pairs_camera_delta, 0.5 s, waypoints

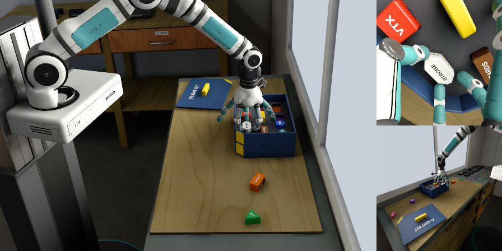R 206 -6 1557, 3 86 51, -5 51 -86, 55, tips 0 -35 146, 95 -31 142, 21 29 147, -20 29 147, -96 -31 142. Base. Camera 1708, -8 -85 -52

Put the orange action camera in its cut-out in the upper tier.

position x=-2 y=-17 z=-42 rotation rx=-0.5 ry=-5.6 rz=-3.9 grip=+1 thumb thumb_x=+0 thumb_y=+0 thumb_z=+0 index index_x=+9 index_y=-3 index_z=-6 middle middle_x=+0 middle_y=+0 middle_z=+1 ring ring_x=-1 ring_y=+0 ring_z=+0 little little_x=-9 little_y=-3 little_z=-6 | base forward=+0 left=+0 turn_left=+0.0
